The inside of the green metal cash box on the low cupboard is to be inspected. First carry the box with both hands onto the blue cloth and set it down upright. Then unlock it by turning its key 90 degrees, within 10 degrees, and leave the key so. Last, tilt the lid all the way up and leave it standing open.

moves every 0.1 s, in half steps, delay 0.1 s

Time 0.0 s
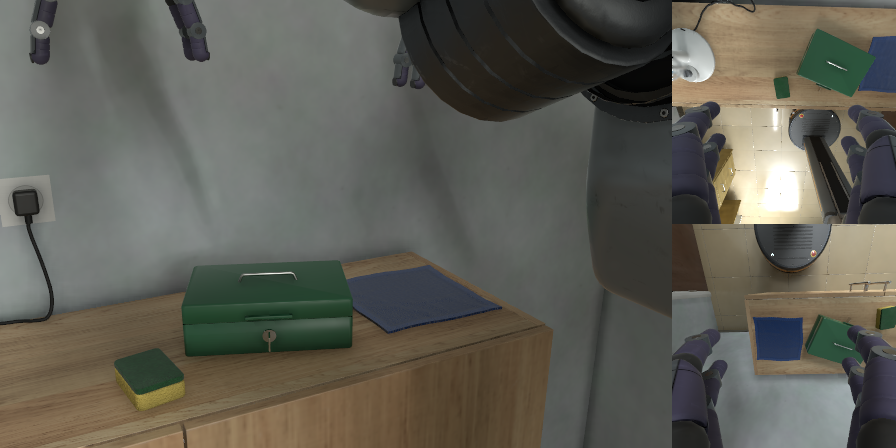C517 R543511468500600500410500456151t522413676i522587676m478587676r478413676e649463462 L436502435500600500590500544151t522588676i522412676m478412676r478588676e454440330

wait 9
Rt500501500i500499500m500499500r500501500 L500500496500498500500t500499500i500501500m500501500r500499500
R494506501499502503500t500509500i500491500m500491500r500509500 L499506478501492497500t500491500i500509500m500509500r500491500
R488514503t500512500i500488500m500488500r500512500 L500514459504484494500t500488500i500512500m500512500r500488500
R484522503500504504500t500510500i500489500m500489500r500511500 L499520442507474491500t500489500i500511500m500511500r500489500
R478526501499504507500t500507499i500490499m500490499r500510499 L500524433506468489500t500493500i500504500m500504500r500496500
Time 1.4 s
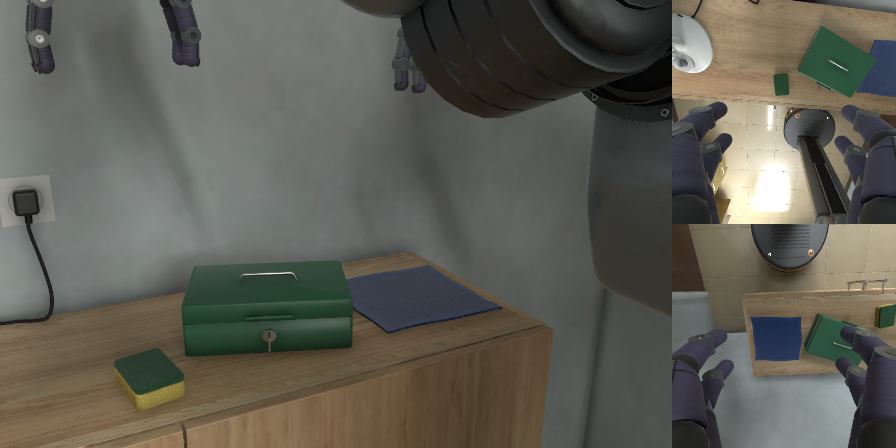C517 R541513468498600499410498457134t522423676i522577676m478577676r478423676e649464462 L436504429503600502585496552135t522577676i522423676m478423676r478577676e452442324

R477528501499504507500t500505500i500489500m500489500r500511500 L500528435505468487500t500495500i500504500m500504500r500496500
R478526505499506507500t500505500i500496500m500496500r500504500 L502528445504468485500t500501500i500501500m500501500r500499500
R479526507497506508500t500507500i500496500m500496500r500504500 L504528453503466486500t500498502i500515502m500515502r500485502
R479528507496504506500t500500501i500493500m500493500r500507500 L502530460501466487500t500501500i500503500m500503500r500497500
R478528505498504505500t500511502i500475500m500475500r500525500 L502530464500468485500t500494500i500509501m500509501r500491501
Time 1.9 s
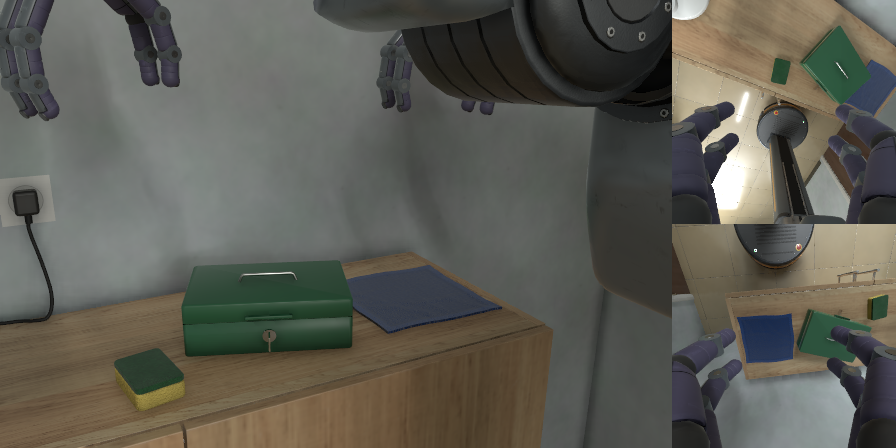C517 R534521469492600497408492461113t522433676i522566676m478566676r478434676e648467464 L437512413513599511563483576119t522572677i522433677m478433677r478567677e447458304

R478526505499506507500t500503500i500501500m500501500r500499500e494506502 L502530469500470485500t500481500i500523500m500523500r500477500
R480524504499504507500i500507500m500507500r500493500 L503528477501472487500t500499500i500501500m500501500r500499500
R482520503498504505500 L504526483499474487500t500506499i500489498m500489498r500511498e498542479
R483522505498504505500 L504528490498474486500e506514478
R481526506499504507500 L506530493498470486500
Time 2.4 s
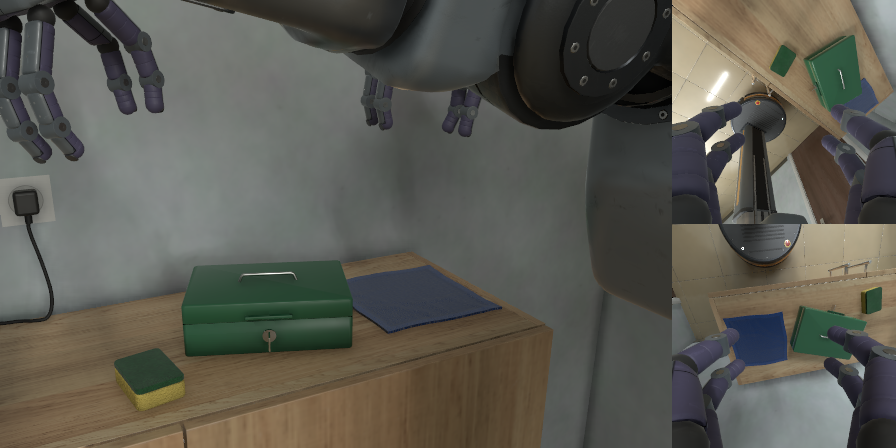C517 R528528470487599496407486466108t522436676i522563676m478563676r478437676e645470465 L438520407523596517536475590114t522568677i522435677m478435677r478565677e445476294

R478528505499504507500 L506532498499470483500
R478526505498504505500 L503532501499470483500
R476526506496506506500 L502534506497470482500
R476526506497506508500 L502534510497470482500
R478526505499504507500 L504536515497470482500
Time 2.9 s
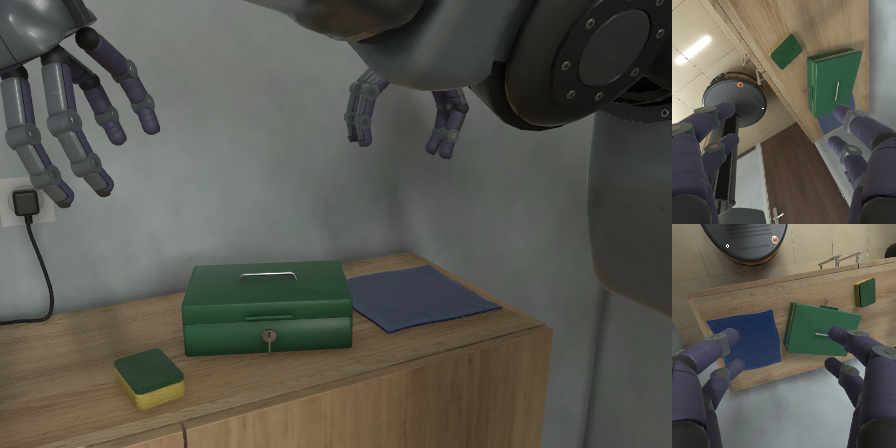C517 R522535472481598494407480470109t522436676i522564676m478564676r478436676e643473467 L439529407533592523504474597120t522570676i522431676m478431676r478569676e447474290

R478528505499504507500 L506534519497470482500
R478526505497504508500 L506534524496470480500
R477526503496504506500 L505534528496472480500
R476526506498506505500e488506503 L503534532496472480500
R478528505498506505500 L503534533495472478500
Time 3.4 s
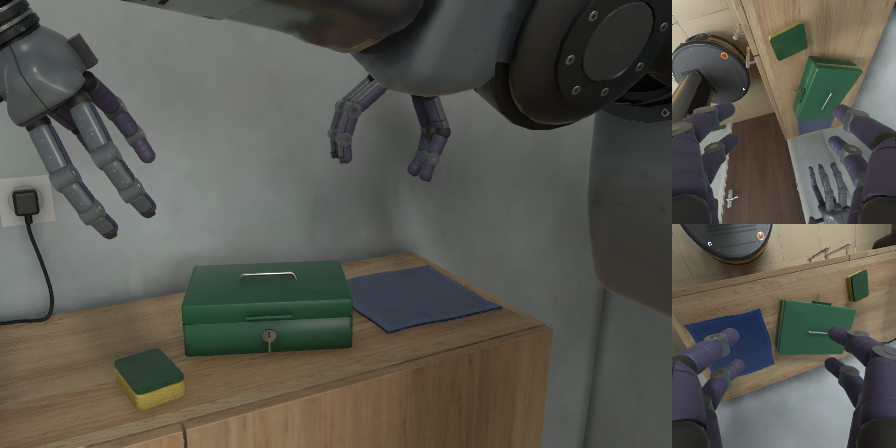C517 R515543473475597492407474475109t522436676i522564676m478564676r478436676e640478468 L441539414542586530472481594120t522570676i522431676m478431676r478569676e445478292

R480528504497504508500 L505534537495472478500
R480528504497504508500 L507534541493472479500
R478526505497506508500 L505534543491474478500
R478528505496506506500 L504534546492474477500
R478528505496504506500 L504536546492474477500
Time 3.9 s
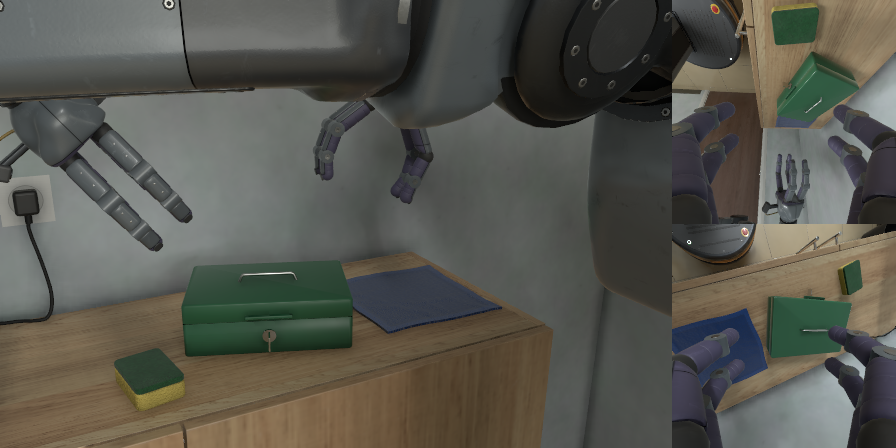C517 R509551475469594490408467480109t522436676i522564676m478564676r478436676e637482469 L443548425551578536446497584120t522570676i522431676m478431676r478569676e441496299

R480528504497504508500 L505534548491474478500
R480528504497506508500 L506532550491476478500
R481528506496506506500e492510501 L505532552490476476500
R483530505496504506500 L506534554490476476500
R480528504497504508500 L504532555490478476500
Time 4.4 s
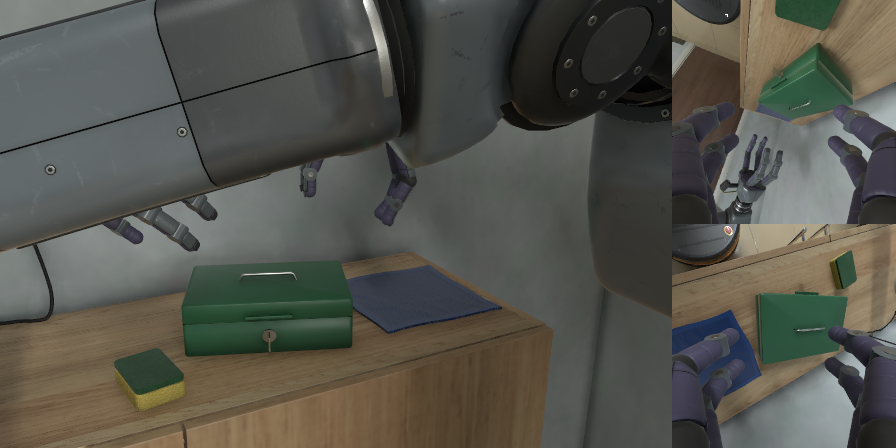C517 R503559476463592489409461486109t522436676i522564676m478564676r478436676e635486470 L444557439559569542429520568120t522570676i522431676m478431676r478569676e440516310

R482528503495506509500 L503532553488478477500
R484530503495506509500 L506532554487478475500
R485532504495506509500 L506530554487478475500
R485532504494506507500 L504530555487480475500
R486528504496506506500 L502528551488482477500
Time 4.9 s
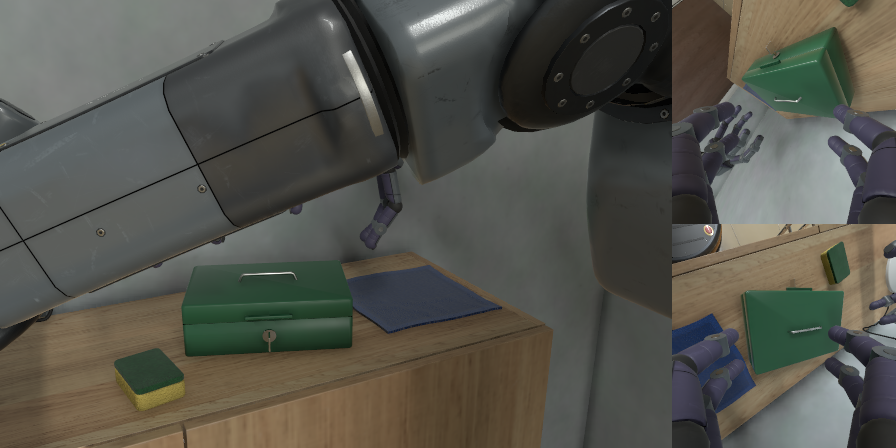C517 R497567477455588486411454493109t522436676i522564676m478564676r478436676e633492470 L446566455566559547425545548120t522570676i522431676m478431676r478569676e442529324

R490524502496504506500 L502522540491484480500
R494516501498502505500 L502514525494490487500
L502504510
hold
L499498498501498502500
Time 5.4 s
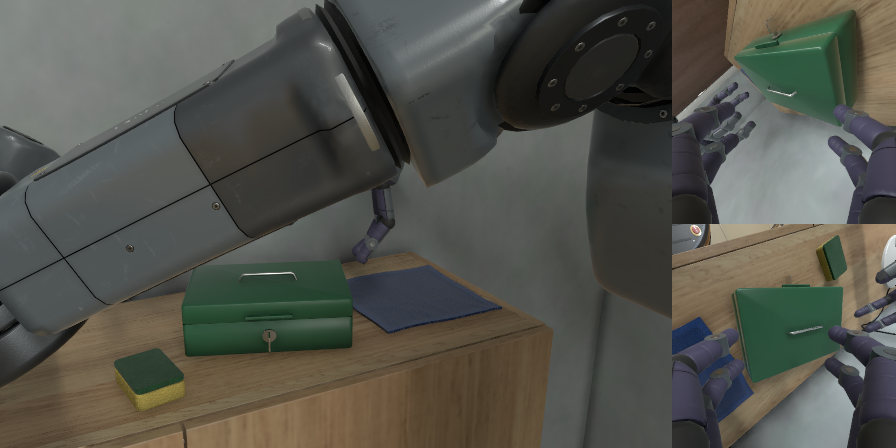C517 R495572478452586485413451496109t522436676i522564676m478564676r478436676e633496470 L446570463569553549428558538120t522570676i522431676m478431676r478569676e445534334

hold
hold
R500524500e496504500 L502526499
R498550501e489510500 L504552500
R496570500 L505570502
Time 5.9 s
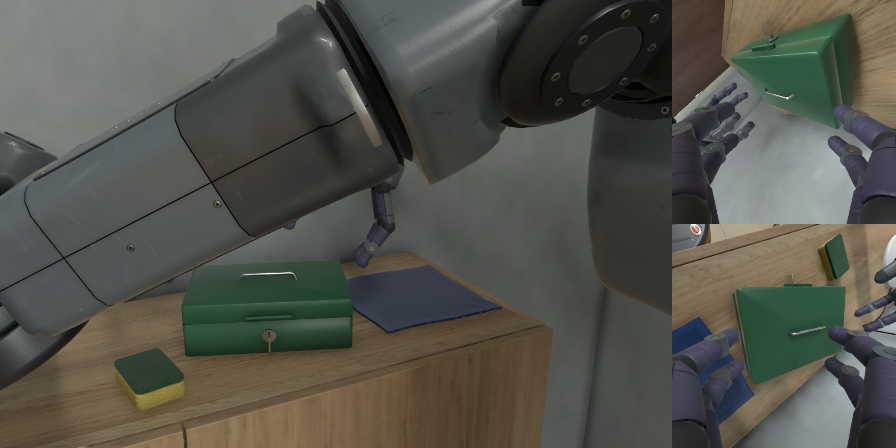C517 R495575477452586485413451496109t522436676i522564676m478564676r478436676e632496470 L446574462568554550427557538120t522570676i522431676m478431676r478569676e445534333

R496576500 L505574502
R496568500 L506566499
R493550499 L511552500
R486526497 L515528500
R480510498 L522510501
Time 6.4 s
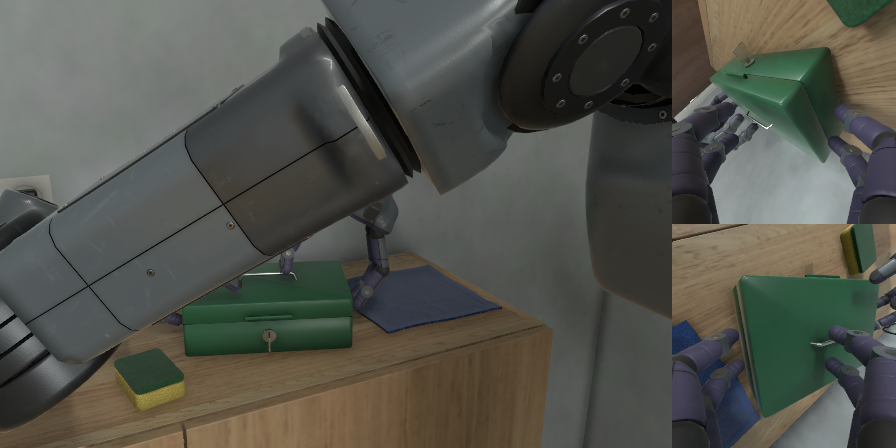C517 R493592477452586485413451496109t522436676i522564676m478564676r478436676e628504470 L448591463568553550428557538120t522570676i522431676m478431676r478569676e449541335

R474500496 L525500502
R474498496e471498499 L527498502
R470498496e473498498 L532500504r500498501
R467500494t500507501r500507501e475502498 L535502505t500494501r500494502
R473498494t500511501r500512501 L533502506t500490502r500491503
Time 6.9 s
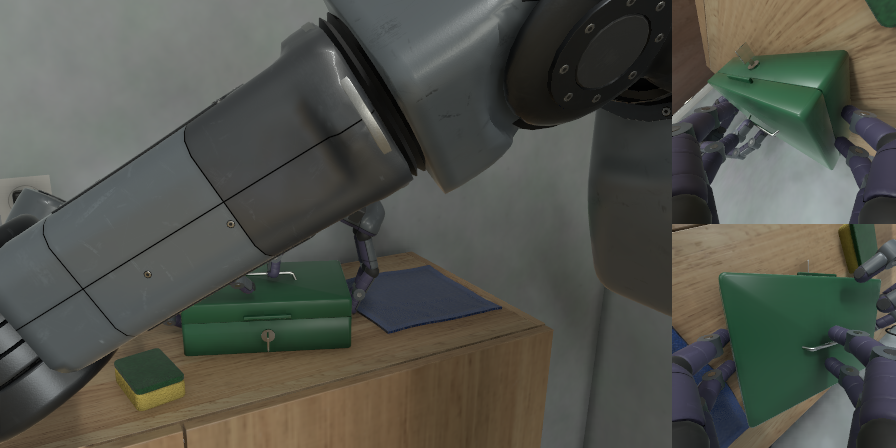C517 R488593477454588486412453496119t522426675i522564676m478564676r478425674e622504469 L453590463566555551425555536129t522579674i522431676m478431676r478579674e449541332

R479494496t500516502r500516503 L528498503t500486502r500487503
R481484497i500496500m500496500r500513503 L526488504t500486503i500502501m500502501r500489504
R483472496t500519502i500492500m500492500r500516503 L523478503t500484503i500508501m500508501r500485504
R485458496t500519502 L523464503i500510501m500510501r500483504
R485452496r500517503 L525458502
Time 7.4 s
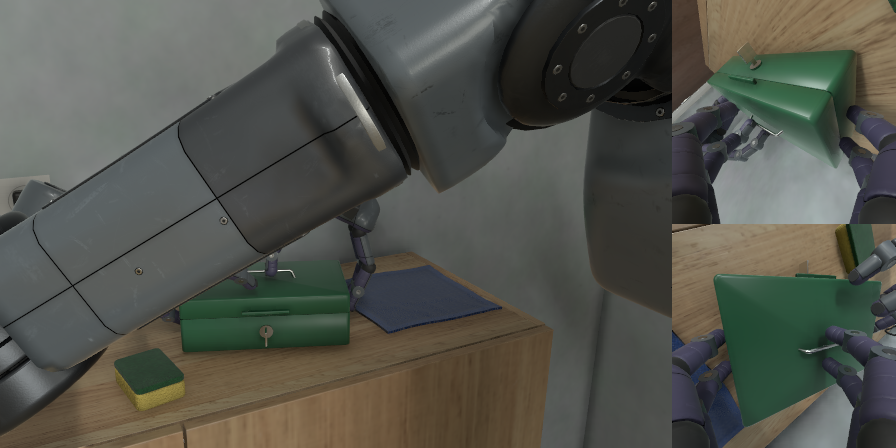C517 R487591477455588485411454496116t522423674i522559676m478559676r478422674e620503469 L453588464565556551424555535129t522583673i522435676m478435676r478583673e448540330

R484462494 L525468502
hold
hold
hold
R501480506499496507500 L552488510503504492500
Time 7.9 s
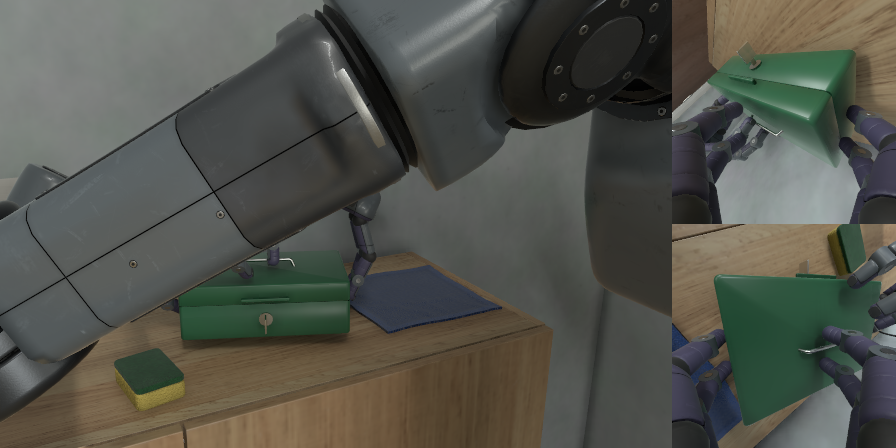C517 R487587477455588485412454496114t522423674i522556676m478556676r478422674e621502470 L453584464565556551424555535124t523583673i522440677m478440677r478583673e447538330

R519474518499492507500 L582480519503500492500t500484504i500499500m500499500r500484504
R541470530501490508500t500517502i500502500m500502500r500515503e545490503 L605478527503496492500t500484504i500497500m500497500r500485504
R560470538499488509500i500503500m500503500r500514503e559490501 L619478534503496492500t499484504i500496500m500496500r500485504
R568472543499488507500t500517503i500504500m500504500r500514503e560500498 L625480538503496492500t499483504i500495500m500495500r500485504
R568476543499488507500t500519503i500502500m500502500r500516504e561500496 L624480541503494492500t499482504i500499500m500499500r500482504
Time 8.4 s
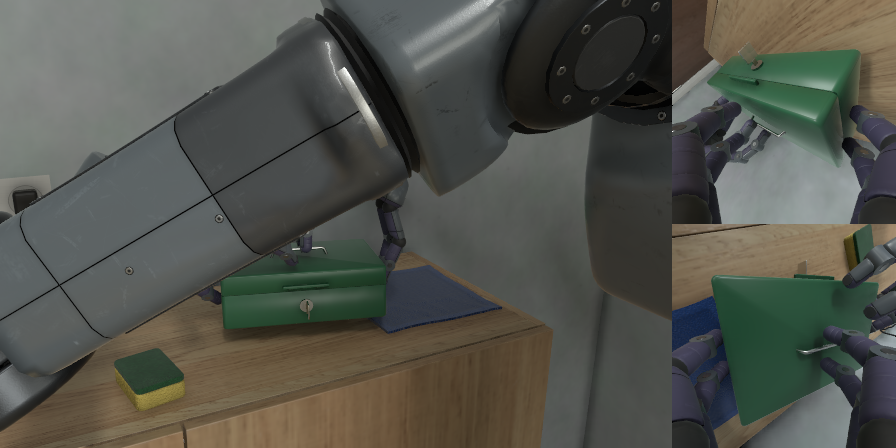C517 R502583486456588481412453488119t522420673i522558676m478558676r478419673e631500470 L471581470559557557421555528130t523587672i522437677m478437677r478587673e447539327

R567482541499486507500t500522503i500497500m500497500r500520504e556500493 L623486539503494492500t500479504i500504500m500504500r500478505
R567480541499486507500t500522503e547504493 L621486540505496491500
R567484541498488505500e546500491 L621486540505496491500
R569492538498486505500e542502491 L625494538505494491500
R565496540499484507500e534508492 L624496541505492491500
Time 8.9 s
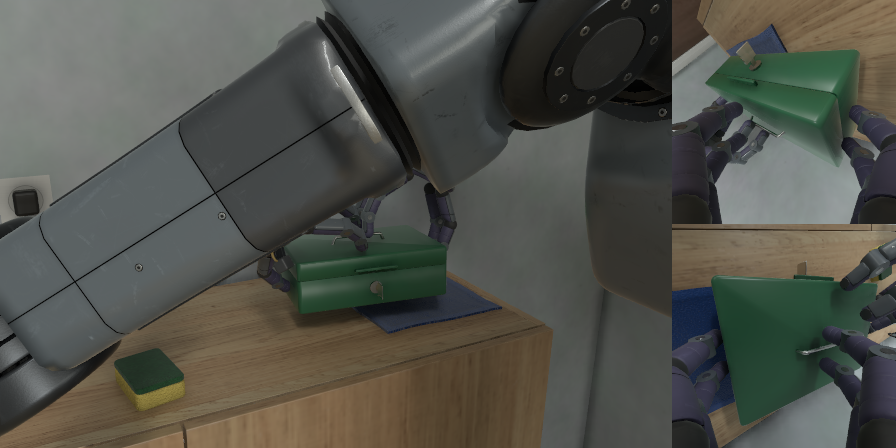C517 R525582499459588476414454477117t522420673i522556676m478556676r478419673e647500468 L497580480552557564418555517127t523586672i522440677m478440677r478586673e449541332

R562502539499484507500e527508493 L621500540505492491500
R555518531498488505500e518514492 L611514535505496491500
R540528522498490505500e510516493 L595524529506498493500
R513528505e501516497 L566526517
R490524491e496516500 L540522507t499482504i500499500m500499500r500482504
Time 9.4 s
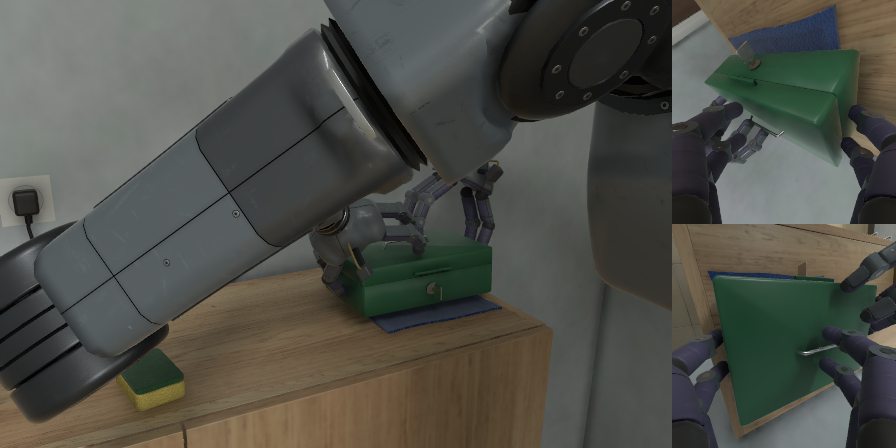C517 R545588511462588471418454468117t522420673i522556676m478556676r478418673e654502466 L519587488544557569417555508126t523585672i522440677m478440677r478585673e453544342

R478514485e494510501 L526512504t499483504i500497500m500497500r500483504
R476508484e494508501 L527510502t499484504i500496500m500496500r500486504
R477508486e494510501 L528510503i500496500m500496500r500487504
Re496510500
R477506486 Lt500482504i500503500m500503500r500482504
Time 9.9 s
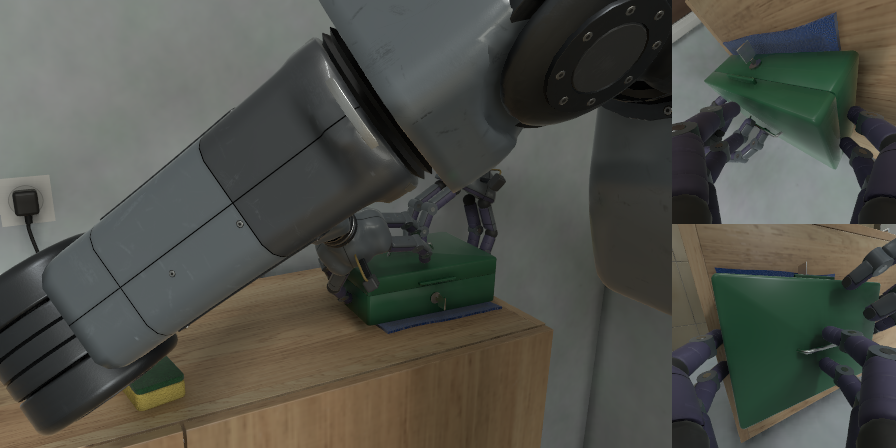C517 R546591511463589473417455467115t522421673i522556676m478556676r478420673e653504466 L519589488543556571416553509129t522584673i522436677m478436677r478584673e454547343

Lt501481504i500505500m500505500
R479504487t500515502r500514503 L524504505t501486503i500503500m500503500r500486504
R488504492t500505501r500505501 L515504500t500497501i500498500m500498500r500497501
R504504498t500499500i500501500m500501500r500499500 L501504493t500502500i500496500m500496500r500502500
R526500511t500498500i500503500m500503500r500498500 L478500483t500504499i500494500m500494500r500504499
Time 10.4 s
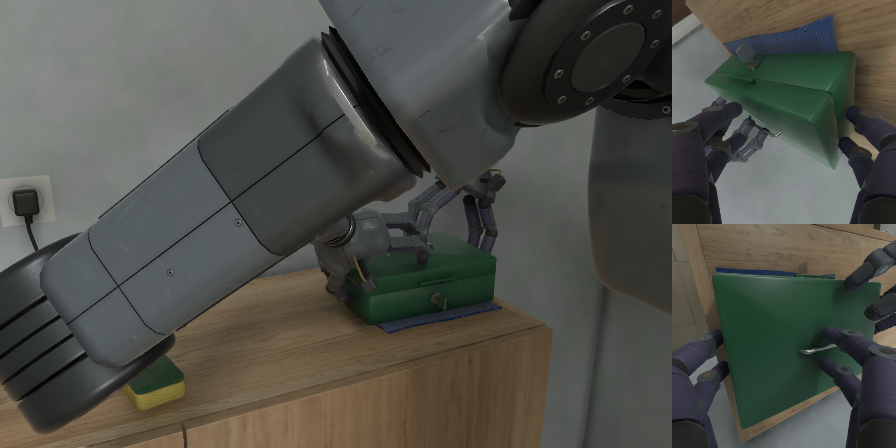C517 R546591511462588472417454467115t522421673i522556676m478556676r478420673e654504466 L519589488544556570416554510126t521583673i522438677m478438677r478583673e454546342

R548494521t500496500i500504500m500504500r500496500e527494493 L453494477t500504499i500495500m500495500r500504499
R551484524t500502501i500510500m500510500r500501501 L450486476t500497501i500491500m500491500r500499501
R540482518t500508502i500511500m500511500r500506502 L461482480t500493502i500492499m500492499r500493502
R524490509t500509502r500510502 L478490490t500491503i500494499m500494499r500491503
Rt500507501r500510501 L495498498i500497499m500497499r500493502
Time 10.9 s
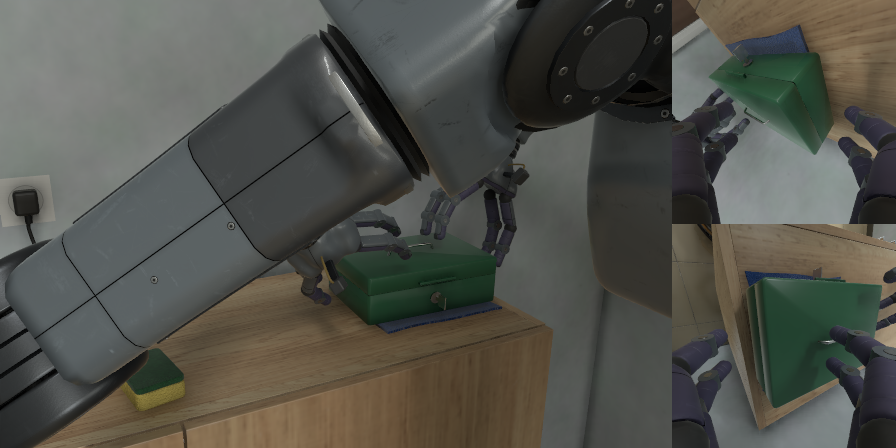C517 R557589516459587471419451468123t522425675i522567677m478567677r478421674e660503464 L508587482548554570419557512134t522581674i522428677m478428677r478581674e452545334

Rt500504501r500507501 Lt501496501r500496501
Rr500504501 Li500499500m500499500
R500498496t500503501i500499500m500499500r500504501 L501498497t500496501i500504500m500504500r500495501
R500500489499502503500t500505501i500493501m500493501r500510502 L506492489499498498500t500488501i500511500m500511500r500487501
R501502482500506504500t500502500i500499499m500499499r500502500 L512488477497498499500i500511500m500511500r500487500
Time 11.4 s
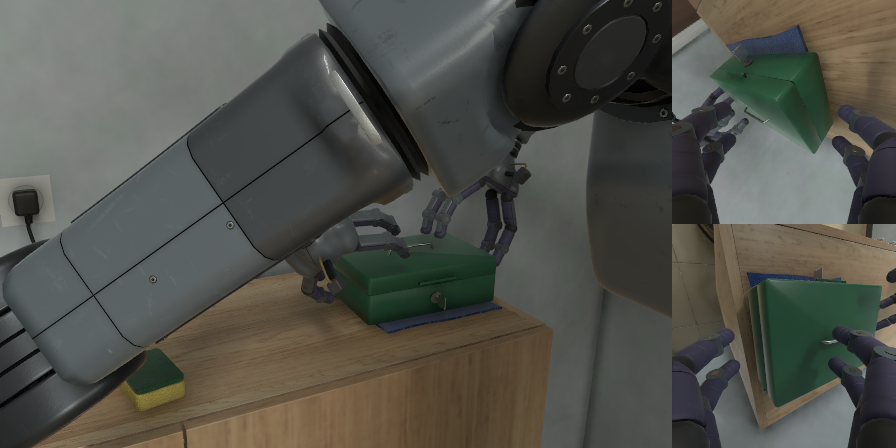C517 R557589515459586470419451468118t522431676i522568677m478568677r478431676e660503464 L509587482548553569419557512126t522574676i522428676m478428676r478574676e451545334

R502504473500510504500t500505500i500492500m500492500r500509500 L520482465497500497500t500492500i500511500m500511500r500489500
R501504467501510506500t500499499i500503499m500503499r500497499 L526478459497500497500t500496500i500512500m500512500r500489500
R501506467501510506500 L528476458496498495500t500496500i500512500m500512500r500488500
R502504469499510507500 L528476460496498495500t500494500i500512500m500512500r500488500
R502504473498508505500 L529478461494498496500t500492499i500512495m500512495r500488497
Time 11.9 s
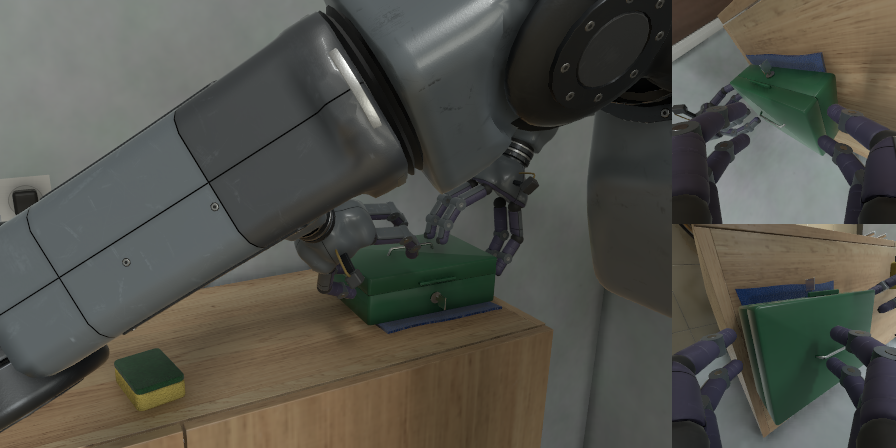C517 R557590508452584474419447475115t522433676i522567676m478567676r478434676e668504460 L515581472548554569421560508095t522561676i522447676m478447676r478554676e448540327

R500504480499506503500 L529480461493500494500t500491499i500512489m500512489r500488490
R500502489499504503500 L532480462495500493500t500491500i500513482m500513482r500488484
L534482464493498494500t500489496i500511485m500511485r500488484
L538484466492496492500t500488490i500510492m500510492r500489490
L541488469490496491500t500488484i500503497m500503497r500497495
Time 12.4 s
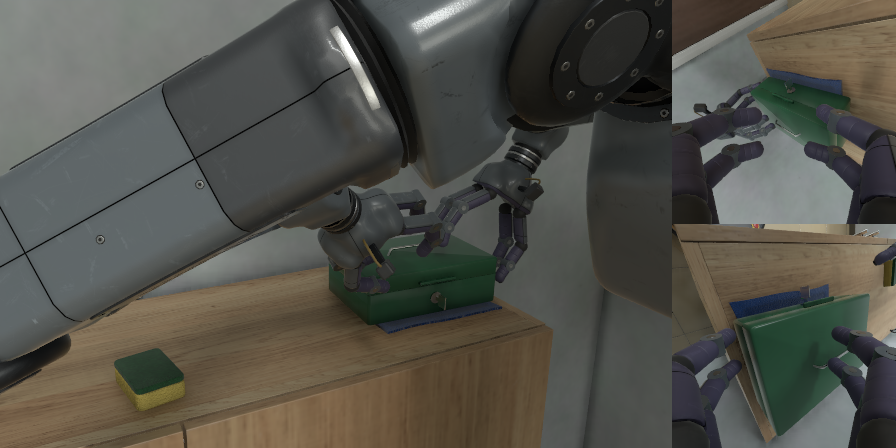C517 R557591504449583476420444479116t522433676i522568676m478568676r478433676e673504457 L524576461550556566424565503058t522545673i522468657m478468657r478533658e446535322

L546496476489498489500t500488485i500504499m500504499r500498499
L550502485489496489500t500490491r500497500
L549510498487494490500t500493496
L548518510486496488500t500501503i500507497m500507497r500493497
L544526516487496490500t500506502i500501500m500501500r500499500
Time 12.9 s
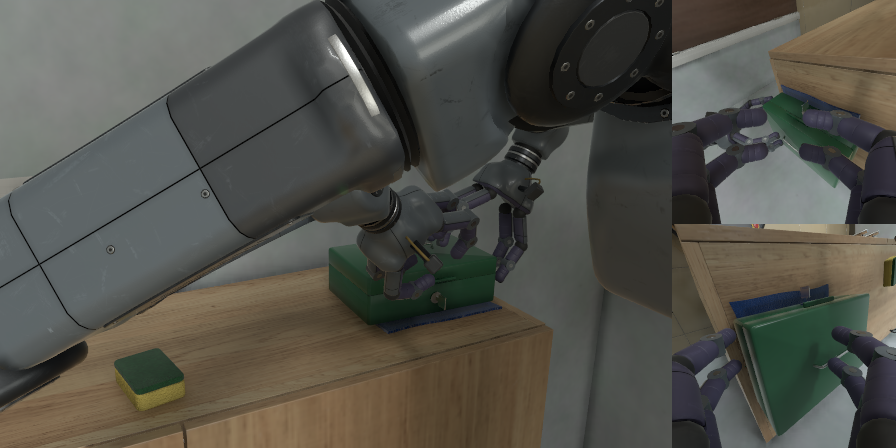C517 R557591504449583476420444479116t522433676i522568676m478568676r478433676e673504457 L537576457552558563431572492036t522528656i522473656m478473656r478527656e447537324

L538528523487496490500t500498499
L535530526490496491500t500495497
L533532527491494493500
L531532526491494493500
R500500500 L529532527491496493500
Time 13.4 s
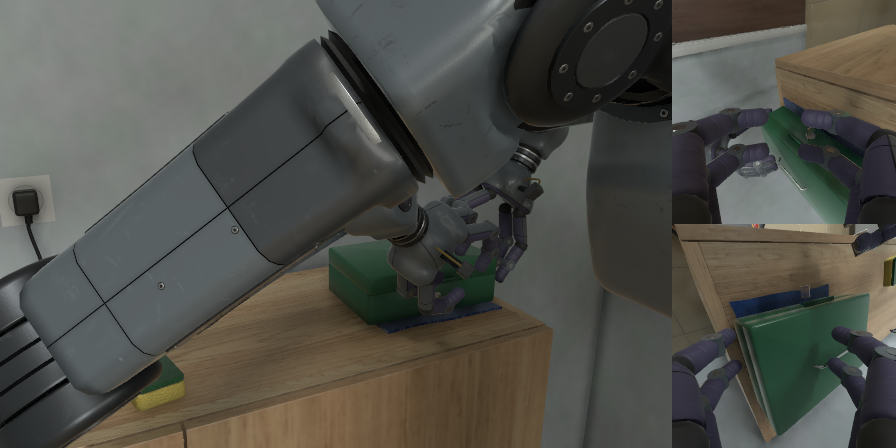C517 R557591504449583476420444479116t522433676i522568676m478568676r478433676e673504457 L547585464555560559438576481034t522527656i522474656m478474656r478526656e453548335

L524528520491496495500
L517518514494498496500
L509508507
hold
hold
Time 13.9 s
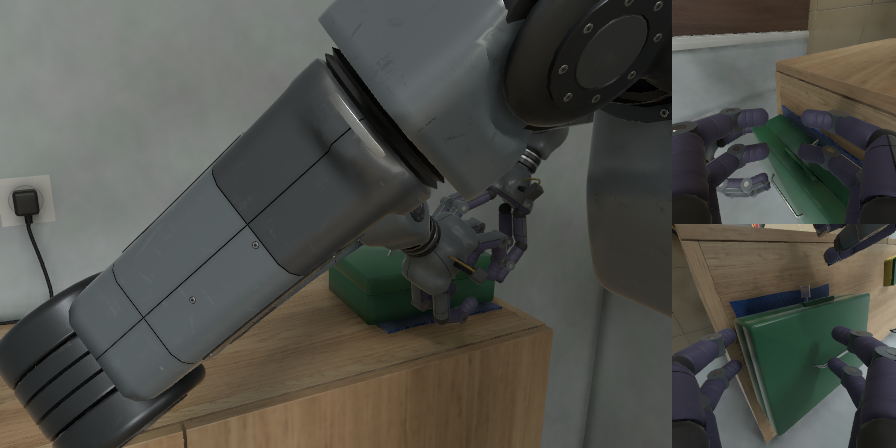C517 R557591505449583476420444479116t522433676i522568676m478568676r478433676e673504457 L552591468556561556441577475034t522527656i522474656m478474656r478526656e459553341

hold
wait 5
R497500499 L495504513501500497500
R495500498 L491508525502498495500e504502509
R495500498 L489510531503498492500
R495500498 L487510531504500490500
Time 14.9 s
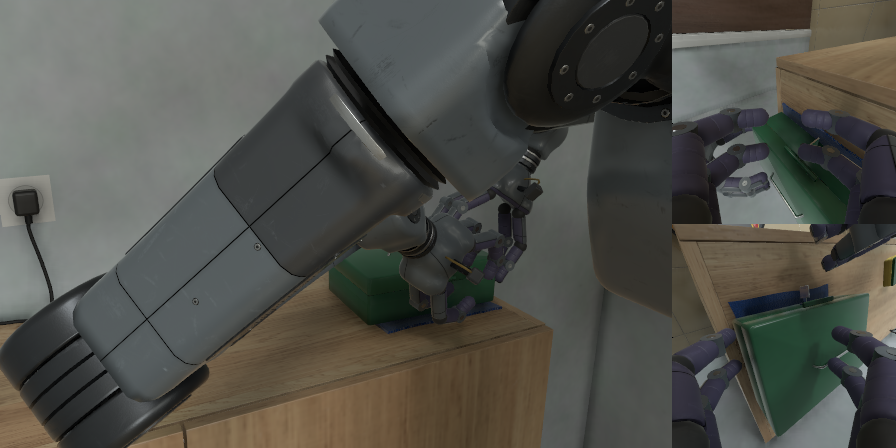C517 R556591504449583476420444479116t522433676i522568676m478568676r478433676e672504458 L551591471557559557443578476034t522527656i522474656m478474656r478526656e459553342

R494500496 L491510530504500490500
R494500496 L496510526505500491500
R495500498 L503514516
R493500499 L512516508
R490498496 L515516504
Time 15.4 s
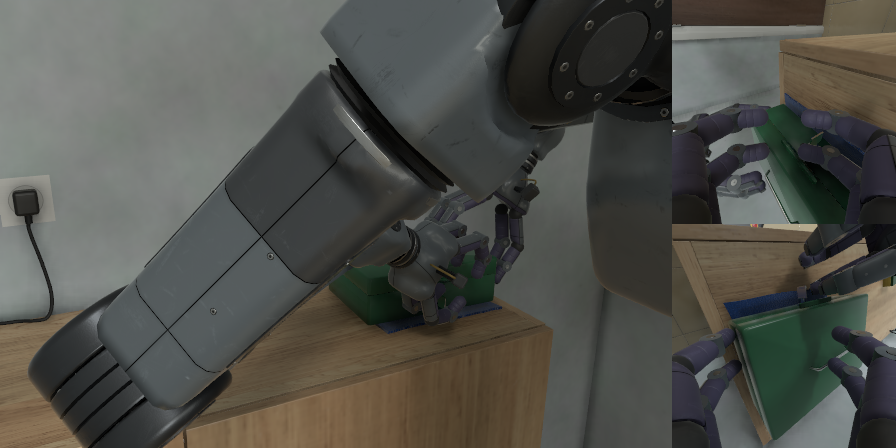C517 R555591504449583476420444479117t522432675i522568676m478568676r478433676e672504458 L550594478561553559449583478034t522527656i522474656m478474656r478526656e463557344

R487498495t500501501 L513518505
R486500493t500504501 L518520506
R485502491 L520520507r500504504
R483502490t500510502 L523522508498502501500r500506506
R485502489t500513502r500505501 L525524509496502502500r500509509
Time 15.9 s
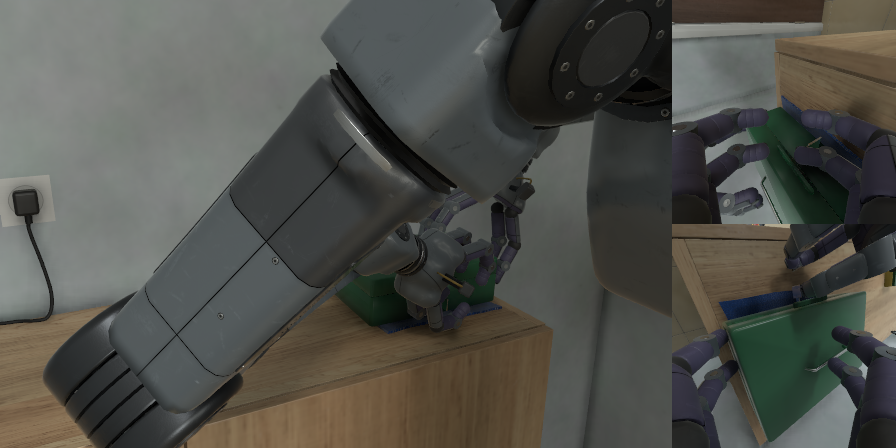C517 R553590503450584477419446478125t522424674i522568676m478568676r478429675e670504459 L552597479560554560448583478034t522527656i522474656m478474656r478521650e465558345

R491504493t500515503r500507502 L523524508491502510500r500511510
R496504495t501513502i500498500m500498500r500506501e504496498 L517522504487504521500r500514511
R498504496t501513502i500493501m500493501r500510502 L517524504485504526500r500516512
R501502497i500491501m500491501r500511502 L514524503484502529500r500518513
R502502499 L510526502483502531500r500519512
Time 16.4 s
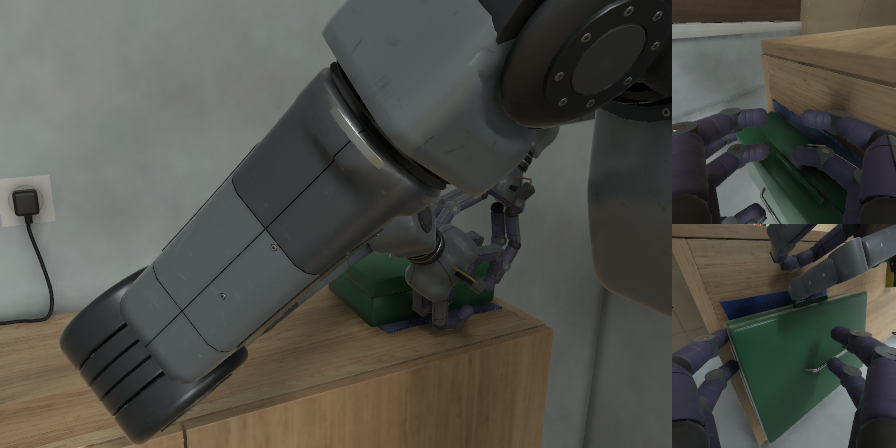C517 R553590503451584477419446477121t521425675i522565676m478565676r478430676e670503459 L554600480549567556435571473034t522527656i522474656m478474656r478520651e465555354

R499502498 L508528503482502529500r500520512
R497500499 L505530502482502529500r500520511
Rr500504500 L500532500482500529500r500521510
Rt500505501i500502500m500502500r500501500 L498534501482500529500r500521509
R495500498t500503501i500504500m500504500r500500499 L496536500481500532500r500521508e527482558
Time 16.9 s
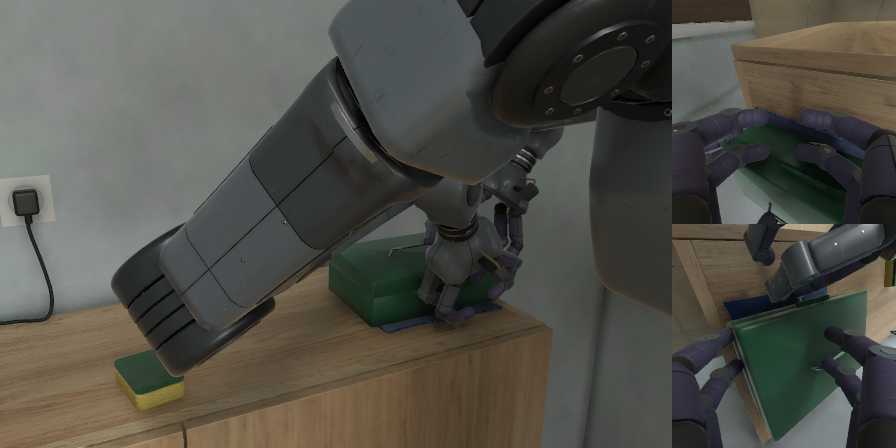C517 R555591504450583476419445478109t522430676i522559677m478559677r478435677e671504458 L555602480525585545417543465034t522527656i522474656m478474656r478523656e469551370

Ri500505500m500505500r500499500 L493536499481500532500r500522508
Rt500502500r500499500 L490532498483498527500r500522508
Ri500503499m500503499r500498500 L488528498489498515500r500522508
Ri500505499m500505499
Rt501502500i500504499m500504499 Lr500520507
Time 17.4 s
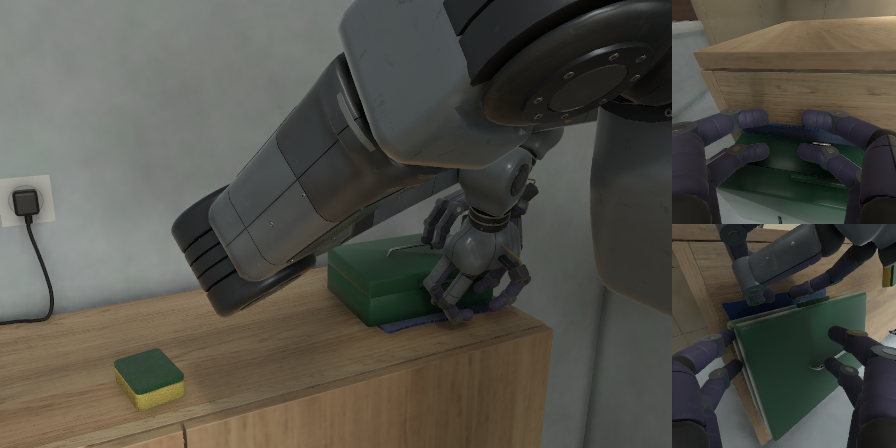C517 R554590503449583476420444479114t522431676i522564677m478564677r478434676e671504458 L555605480500594535408514462034t522527656i522474656m478474656r478526657e477546384

hold
Rt500502500
hold
R499504503
R497504503
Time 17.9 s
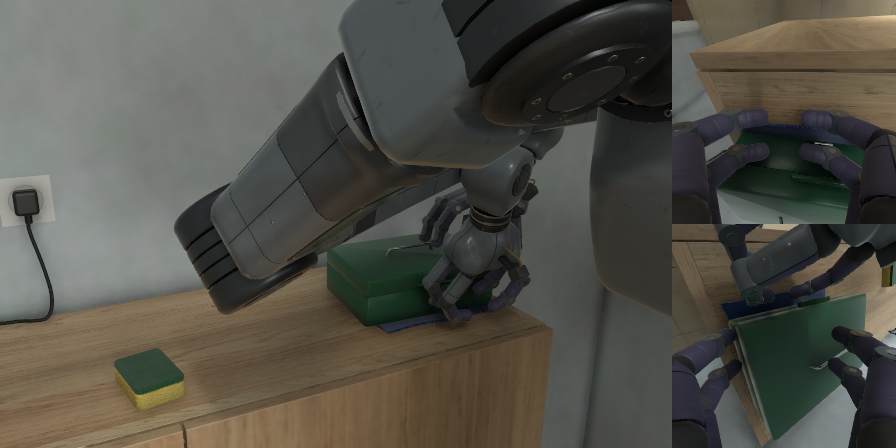C517 R554590503449583476420444479116t522432676i522568676m478568676r478433676e671504458 L555605480499594535408513462034t522527656i522474656m478474656r478528657e477546385

Rt500499500 Lr500516506
R499502503
R499502503
Lr500515507
R512490508t500492500i500508500m500508500r500491500 L492510497496498495500t500502500i500498500m500498500r500517506
R540472518t500488501i500517500m500517500r500483500 L496490495497498497500
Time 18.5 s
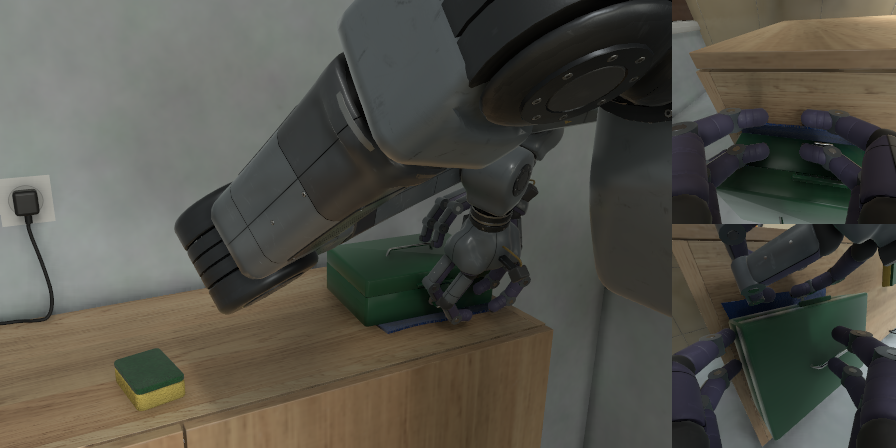C517 R554591503449583476420444479116t522432676i522568676m478568676r478433676e671504458 L555606480499594534408513462034t522527656i522474656m478474656r478528656e477546385

R559454521t500483500i500518500m500518500r500482499 L492480491499498503500i500498500m500498500r500516505
R565442514t500488500 L482486484502498510500r500510502
R560432507 L472494481504498514500r500502500
R554426503e535472476 L468500481504498514500r500491496
R547434504 L467504484505498511500r500486495
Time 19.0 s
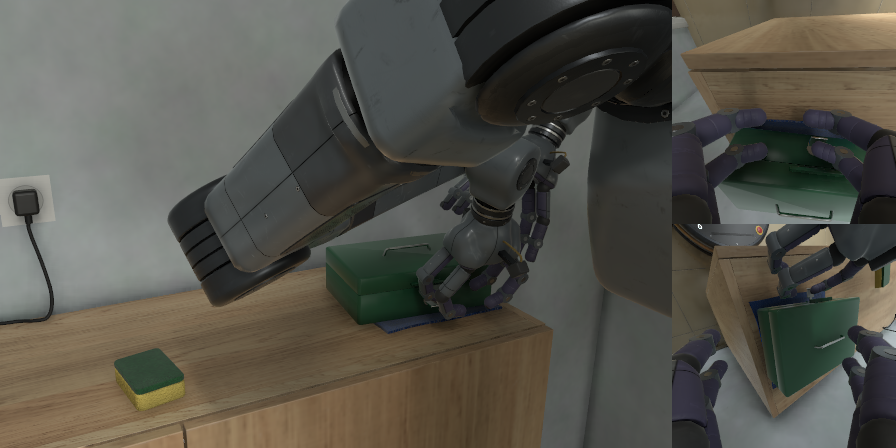C517 R569578507449582476420444479151t522412676i522588676m478588676r478413676e681500452 L551602477492593535408506461038t522529656i522472656m478472656r478544662e475544385

R539448505 L473504488504500509500
R528466503 L484502494501500508500r500493497
L495502498r500497499
R502498499
hold
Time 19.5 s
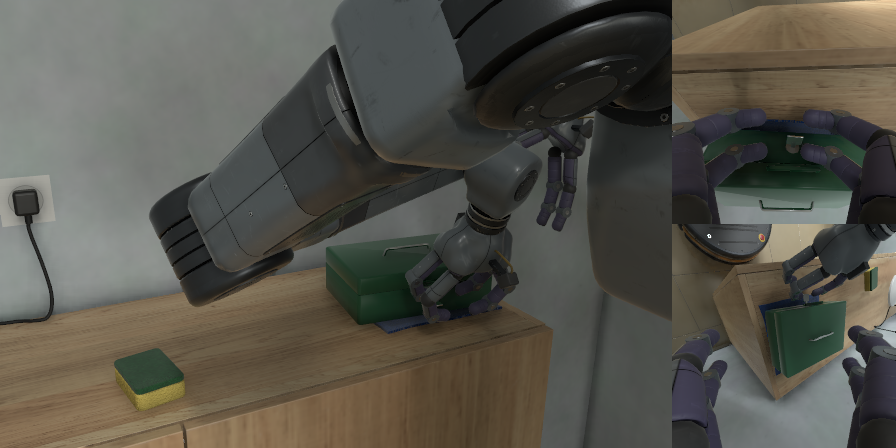C517 R578565508449583476420444479151t522412676i522588676m478588676r478413676e687496447 L545603474484592537408500461038t522529656i522472656m478472656r478529656e472543383

R498500501
L501498491
L504494479500502500500
L500494474500504500500
L488498481500506500500
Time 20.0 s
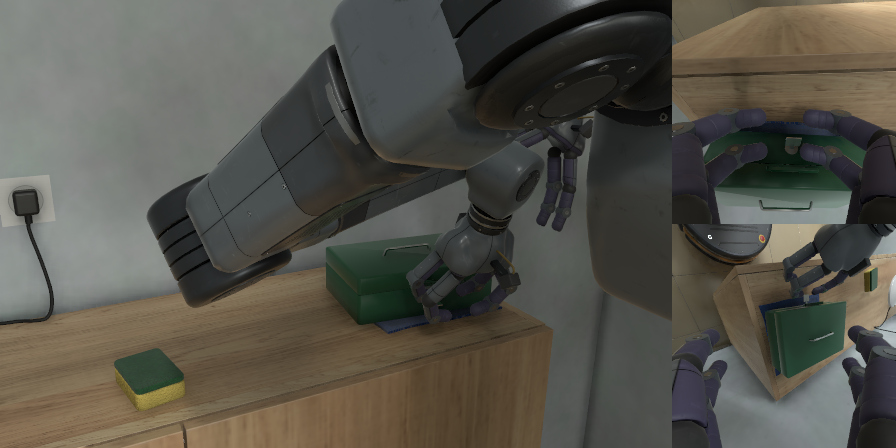C517 R578565508449583476420444479151t522412676i522588676m478588676r478413676e687496448 L545603472484592537408500461038t522529656i522472656m478472656r478529656e471543382

L481504497500508500500
L482506514
L486508523500502500500
L491508524
L493506520e503492507
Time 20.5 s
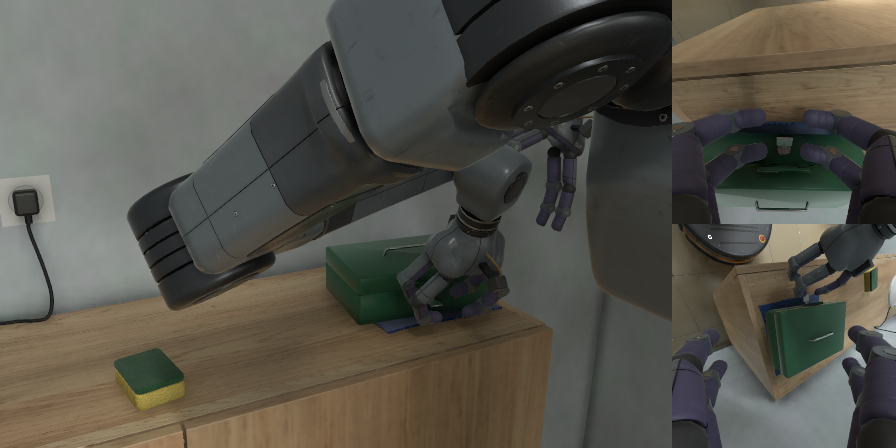C517 R578565508449583476420444479151t522412676i522588676m478588676r478413676e687496448 L542603473486592538406500466038t522529656i522472656m478472656r478529656e469543380

L493502518
L495492513500502500500
L498480505499506498500
L498464501500510496500
L494448502503512492500
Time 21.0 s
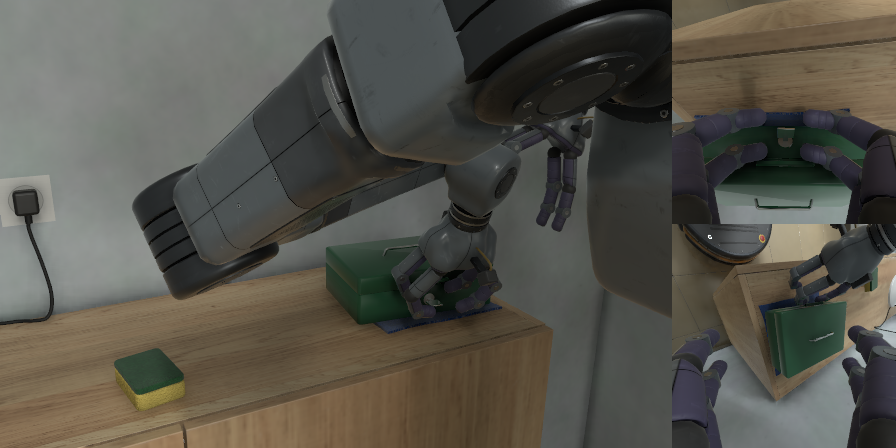C517 R578566508449583476420444479151t522412676i522588676m478588676r478413676e687496448 L540602477487592538405500468038t522529656i522472656m478472656r478529656e469541381

L493436509505514487500
L492428517507512480500
L490426522508506473500
L488428529507496471500
L490432537507488471500
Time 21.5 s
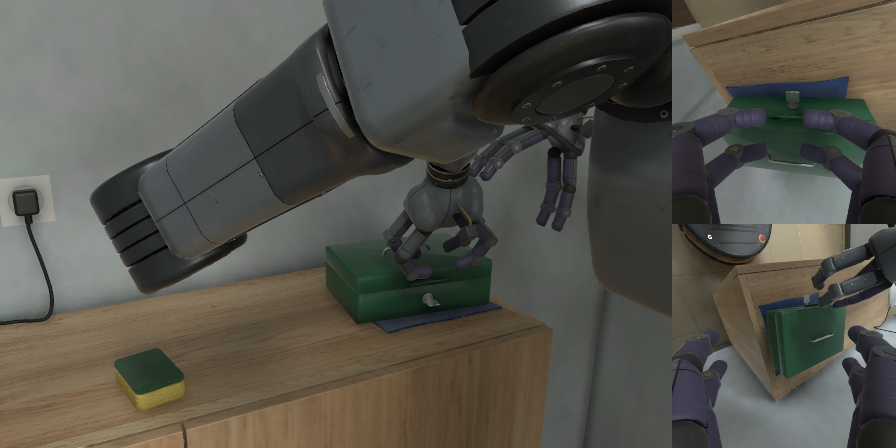C517 R578565508449583476420444479151t522412676i522588676m478588676r478413676e687496448 L539584480506590543404517478038t522529656i522472656m478472656r478529656e462537376

L490436543506480473500
L487442547502472480500
L487448551499468487500
L486456554496468495500e523472549
L486460558493470503500
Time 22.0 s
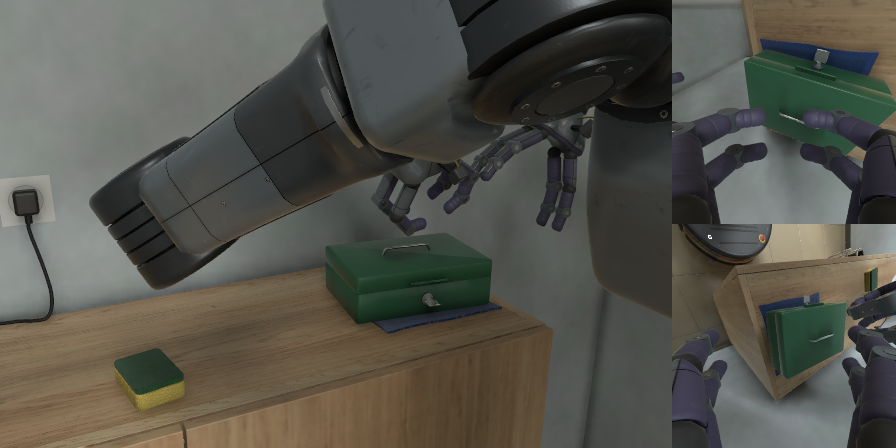C517 R578565508449583476420444479151t522412676i522588676m478588676r478413676e687496448 L536567493515586548417537459038t522529656i522472656m478472656r478529656e463536379

L481466562489472511500
L480472565486476517500
L478478570487482521500
L475482574489486520500
L473488575488490518500
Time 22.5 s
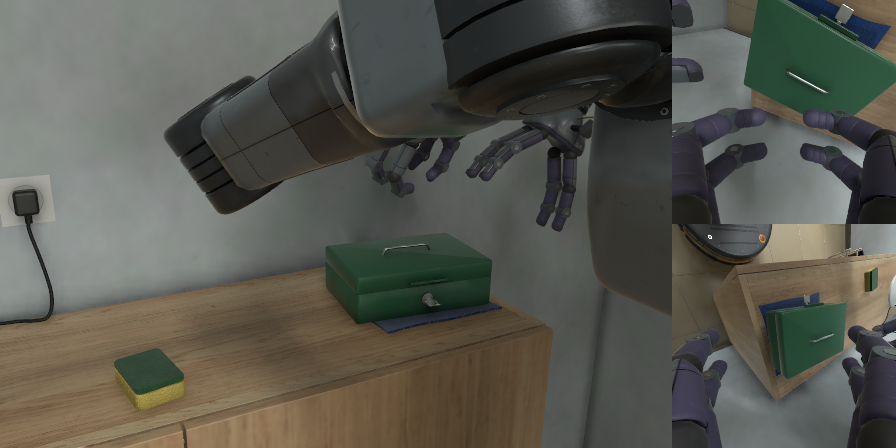C517 R578566508449583476420444479151t522412676i522588676m478588676r478413676e687495448 L530559510494592540426523437038t522529656i522472656m478472656r478529656e476523399

L472496573490492517500
L476504565492496517500
L480506554493498514500
L483508542496498510500
L487508531498500510500
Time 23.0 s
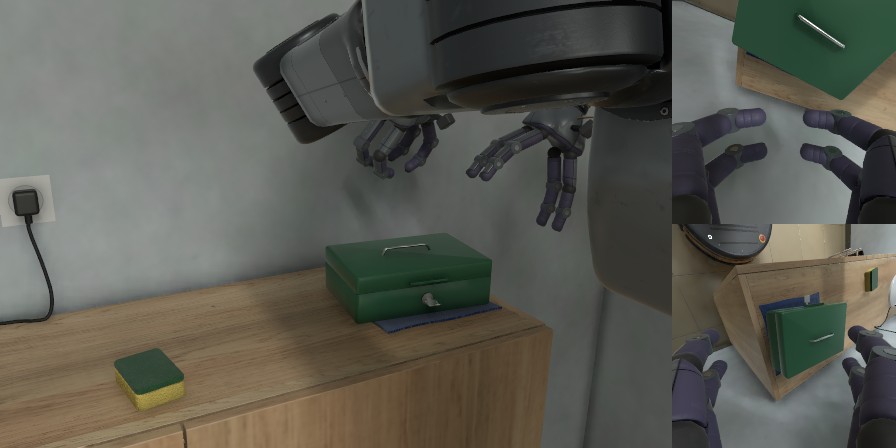C517 R578566508449583476420444479151t522412676i522588676m478588676r478413676e687495448 L523558529478593528429505430038t522529656i522472656m478472656r478529656e496509413

L491506519499502507500
L495502509
hold
hold
hold
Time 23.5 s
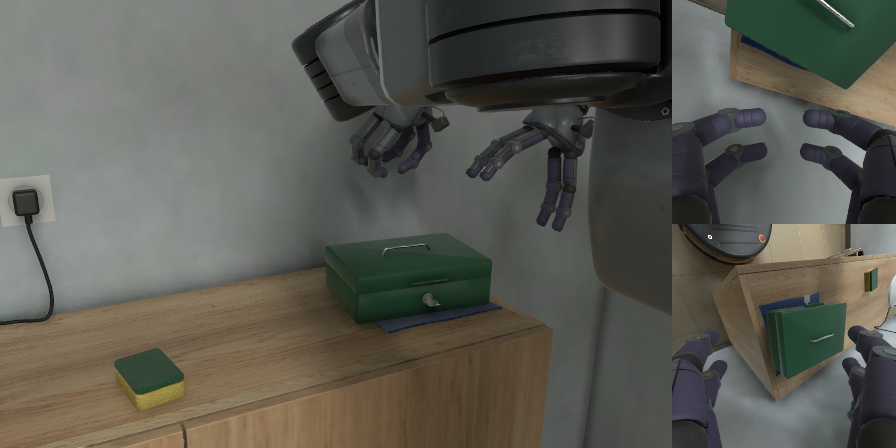C517 R578565508449583476420444479151t522412676i522588676m478588676r478413676e687495448 L521559534474593527428500430038t522529656i522472656m478472656r478529656e503505415

L500476496t500507503i500491506m500491506r500508506
L503452486t500511513i500483520m500483520r500517520
L504446464t500521519i500481517m500481517r500519517
L507456440t500527514i500477510m500477510r500523510
L503470427t500529507i500474503m500474503r500525503
